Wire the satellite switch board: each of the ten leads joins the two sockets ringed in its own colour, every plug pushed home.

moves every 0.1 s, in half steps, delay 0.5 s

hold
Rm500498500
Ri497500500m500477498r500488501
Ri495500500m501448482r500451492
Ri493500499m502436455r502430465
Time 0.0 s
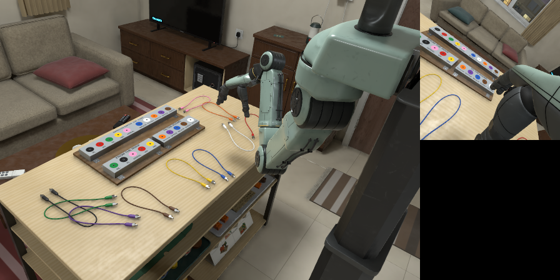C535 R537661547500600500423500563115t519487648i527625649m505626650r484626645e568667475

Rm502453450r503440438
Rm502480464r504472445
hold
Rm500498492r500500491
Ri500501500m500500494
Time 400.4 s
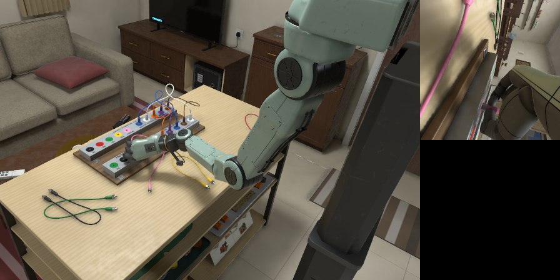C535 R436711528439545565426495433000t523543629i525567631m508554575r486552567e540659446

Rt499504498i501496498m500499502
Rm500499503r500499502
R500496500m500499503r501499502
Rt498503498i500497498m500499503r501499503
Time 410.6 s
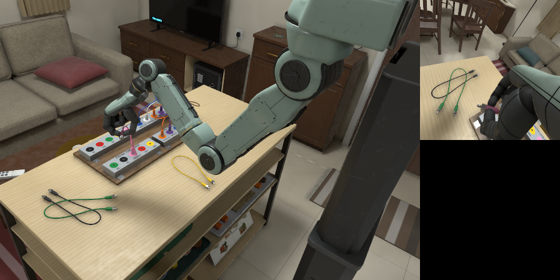C535 R436664490510599487401511508000t523542629i525566630m508554576r487552567e520650453

R432480570528514496500
R439490579528514496500i502490494
R449498585528512498500
R459508592530512498500
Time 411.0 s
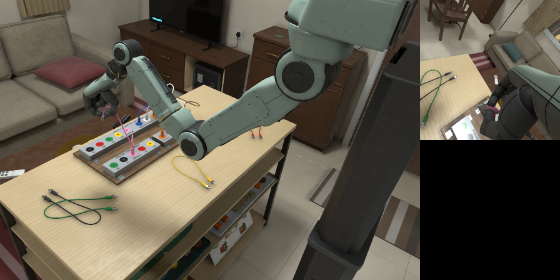C535 R420652499512599505403511519000t523541629i525566631m508555575r487552567e505640456

R472514597530512496500
R484516597530512494500
R500518598530514494500
R514518599528514494500
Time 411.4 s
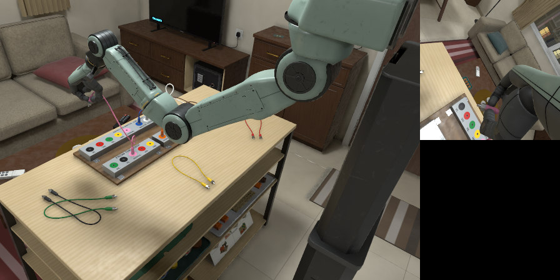C535 R406647516518596522406510531000t523542629i525566630m508555575r487552567e492628459

R531516598528512494500
R541516594527512491500
R551518589525512491500
R555516585525512491500
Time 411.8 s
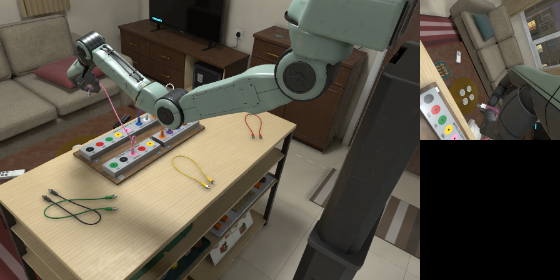C535 R400649537526588539410507543000t523542629i525566630m508555575r487552567e486619463

R550514571520510493500
R539510554516506495500
R524508531510502497500i502490495
Rt501507497i501493497
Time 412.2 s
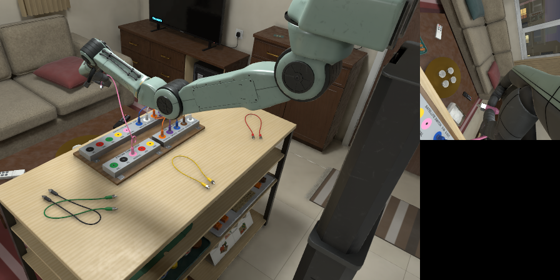C535 R407652558536577552415503553000t523542629i525566630m508555575r487552567e485614468

Rt501505498i501495498
hold
hold
R502500500
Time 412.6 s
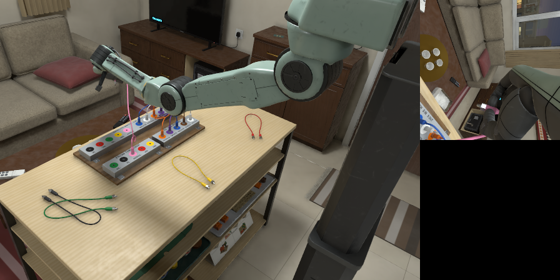C535 R417654573543568559419500558000t523542629i525566630m508555575r487552567e488613472

hold
hold
Re498504502
R500500500e498510502
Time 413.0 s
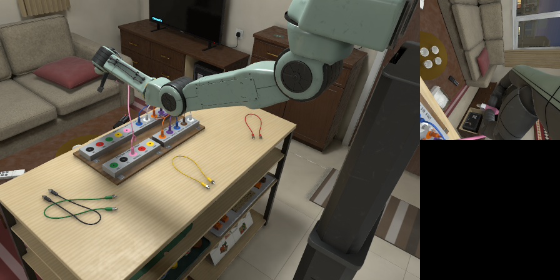C535 R417654573543567560419499558000t524541629i525566631m508555575r487552567e488613472

Re498514502
Re498516502
Re498520502
Re496522502
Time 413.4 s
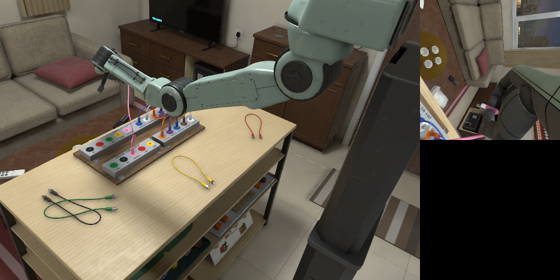C535 R418654573543567560419499558000t524541629i525566631m508555575r487552567e489614472

R500498500e496524502
Re496526502
R500498500e496526504
Re494526504
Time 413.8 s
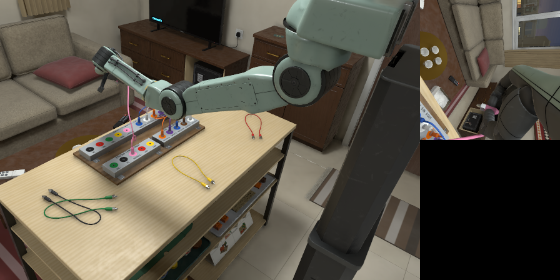C535 R418654573543568560419499558000t524541629i525566631m508555575r487552567e489617472

Re494526504
Re494526504
Re494524504
Re494524504
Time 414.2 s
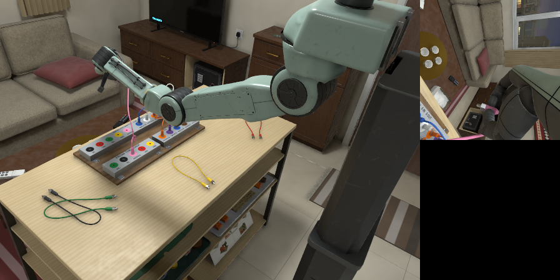C535 R418654573543568560419499558000t524541629i525566631m508555575r487552567e488622473

Re494524504
Re494522504
Re494520504
R500500500500502498500e494520504
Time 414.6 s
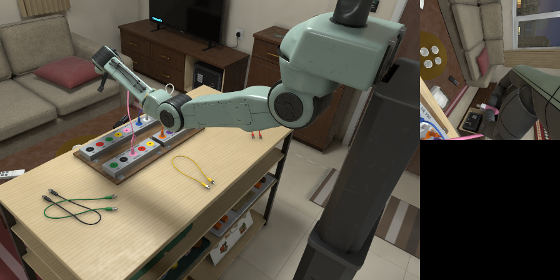C535 R418654573543568560419499558000t524541629i525566631m508555575r487552567e487628473

Re494522506
R500498500500500500500e494526506
Re494526506
Re494524506
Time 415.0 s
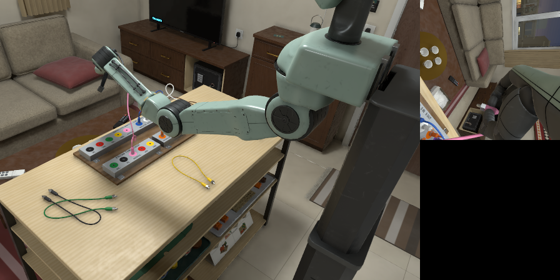C535 R417654573543568560419499558000t524541629i525566631m508555575r487552567e486634474

Re494522506
Re494520506
Re494520506
R500500500e492520506
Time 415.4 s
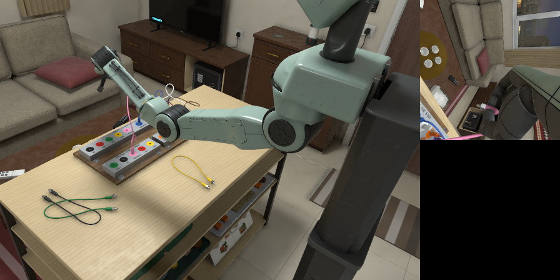C535 R418654573543567560419500559000t524541629i525566631m508555575r487552567e485639475

Re494520506
Re494514504
Re496512504
Re496510504
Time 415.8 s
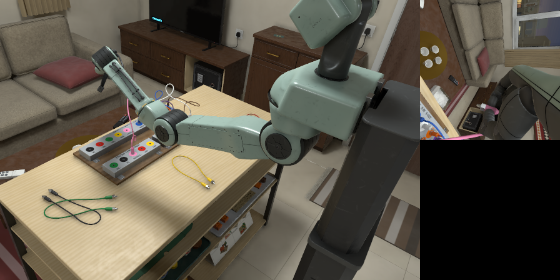C535 R418654573543567560419500559000t524541629i525566631m508555575r487552567e483644476

Re496510502
R500500500e496508502
Re498506502
R500500500
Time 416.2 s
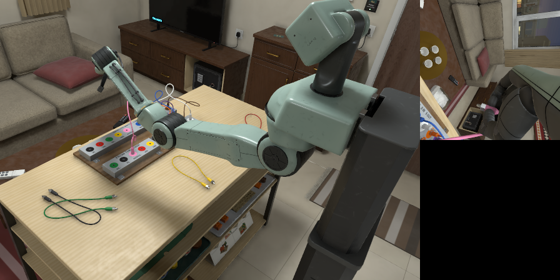C535 R418654573543567560419500559000t524541629i525566631m508555575r487552567e482648477

Re500504500
hold
hold
hold
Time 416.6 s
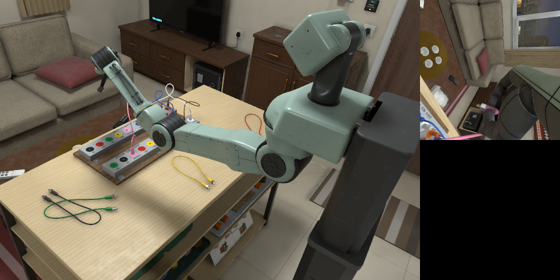C535 R418654573543567560419500559000t524541629i525566631m508555575r487552567e481650478

hold
hold
R500524496504502498500
R498548494508506496500t500505498i501494496
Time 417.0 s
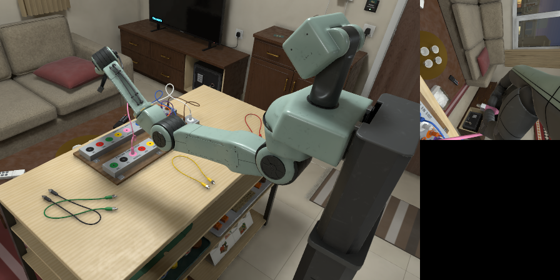C535 R418654573543567560419500559000t524541629i525566631m508555575r487552567e481651478

R497566490512508497500
R499572486514508495500
R499576484514506495500
R499574484514506495500
R499576484514506495500t500507497i501493496m500500501
R497576484514506497500t500506498i501494497
